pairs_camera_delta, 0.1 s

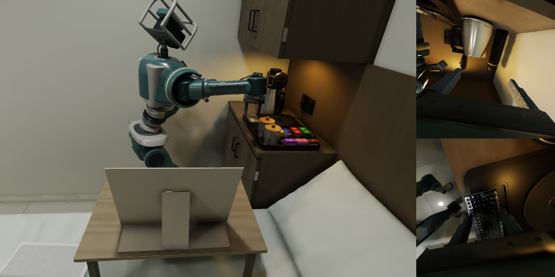R 253 -141 1481, -7 89 45, 99 1 13, 63. L 121 -325 1609, 97 -4 25, -24 -46 86, 104. Base. Camera 1494, 7 -89 -45

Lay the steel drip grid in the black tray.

R: position x=+14 y=+7 z=+5 rotation rx=+0.0 ry=-0.5 rz=-0.3 grip=-4 | L: position x=+0 y=+0 z=+0
